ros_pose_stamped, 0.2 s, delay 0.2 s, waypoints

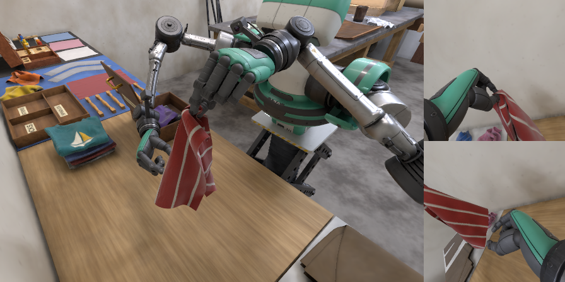R 545 -5 213, -24 95 -19, 97 24 -4, 12, tips 15 28 125, 16 66 126, 6 43 75, -10 40 66, -21 39 60. L 552 128 444, 69 -9 -72, -72 -20 -66, 0, tips 15 -41 122, 17 -55 124, 7 -45 63, -10 -43 56, -22 -42 51. Base. Camera 749 384 641, -51 -59 -63, -75 66 0
right_pose: {position: {x: 0.5452, y: -0.0048, z: 0.2127}, orientation: {x: -0.485, y: -0.601, z: -0.379, w: 0.510}}
right_gripper: {position: 0.0116}
right_thumb: {thumb_x: 0.0152, thumb_y: 0.0278, thumb_z: 0.1245}
right_index: {index_x: 0.0157, index_y: 0.0656, index_z: 0.1260}
right_middle: {middle_x: 0.0062, middle_y: 0.0432, middle_z: 0.0745}
right_ring: {ring_x: -0.0096, ring_y: 0.0401, ring_z: 0.0657}
right_little: {little_x: -0.0214, little_y: 0.0390, little_z: 0.0598}
left_pose: {position: {x: 0.5521, y: 0.1279, z: 0.4439}, orientation: {x: -0.708, y: 0.598, z: -0.317, w: 0.201}}
left_gripper: {position: 0.0000}
left_thumb: {thumb_x: 0.0150, thumb_y: -0.0410, thumb_z: 0.1224}
left_index: {index_x: 0.0165, index_y: -0.0552, index_z: 0.1237}
left_middle: {middle_x: 0.0068, middle_y: -0.0448, middle_z: 0.0630}
left_ring: {ring_x: -0.0099, ring_y: -0.0428, ring_z: 0.0559}
left_little: {little_x: -0.0219, little_y: -0.0416, little_z: 0.0511}
base: {forward: 0.0000, left: 0.0000, turn_left: 0.000}

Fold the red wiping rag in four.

right_pose: {position: {x: 0.5541, y: -0.0052, z: 0.2062}, orientation: {x: -0.428, y: -0.632, z: -0.351, w: 0.543}}
right_gripper: {position: 0.0122}
right_thumb: {thumb_x: 0.0154, thumb_y: 0.0277, thumb_z: 0.1238}
right_index: {index_x: 0.0156, index_y: 0.0654, index_z: 0.1259}
right_middle: {middle_x: 0.0057, middle_y: 0.0434, middle_z: 0.0744}
right_ring: {ring_x: -0.0095, ring_y: 0.0403, ring_z: 0.0665}
right_little: {little_x: -0.0209, little_y: 0.0389, little_z: 0.0597}
left_pose: {position: {x: 0.5495, y: 0.1327, z: 0.4589}, orientation: {x: -0.668, y: 0.631, z: -0.321, w: 0.230}}
left_thumb: {thumb_x: 0.0217, thumb_y: -0.0792, thumb_z: 0.0984}
left_index: {index_x: 0.0247, index_y: -0.0202, index_z: 0.1001}
left_middle: {middle_x: 0.0067, middle_y: -0.0448, middle_z: 0.0629}
left_ring: {ring_x: -0.0100, ring_y: -0.0430, ring_z: 0.0556}
left_little: {little_x: -0.0213, little_y: -0.0413, little_z: 0.0520}
base: {forward: -0.0003, left: -0.0003, turn_left: 0.000}
